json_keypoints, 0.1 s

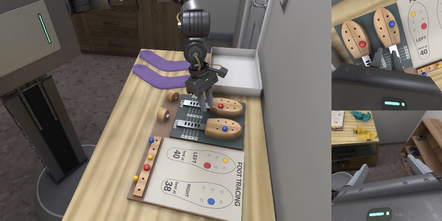R 214 -590 1176, 80 13 -58, 39 -85 34, 110. L 590 350 932, 33 -2 -94, -9 -100 -1, 25. Base. Camera 929 -227 1558, -49 52 -70, 75 66 -3
{"right": {"points": [118.0, -605.9, 1246.1, 189.0, -534.4, 1154.1, 239.7, -645.5, 1198.6]}, "left": {"points": [550.5, 352.0, 1045.5, 588.1, 327.1, 932.0, 592.1, 372.2, 932.5]}, "base": [0.0, 0.0, 0.000]}

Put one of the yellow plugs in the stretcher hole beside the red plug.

{"right": {"points": [118.1, -605.6, 1246.2, 189.0, -534.1, 1154.1, 239.8, -645.2, 1198.7]}, "left": {"points": [540.7, 296.8, 1044.0, 573.7, 267.7, 930.0, 583.2, 312.0, 930.5]}, "base": [0.1, 0.0, -0.001]}
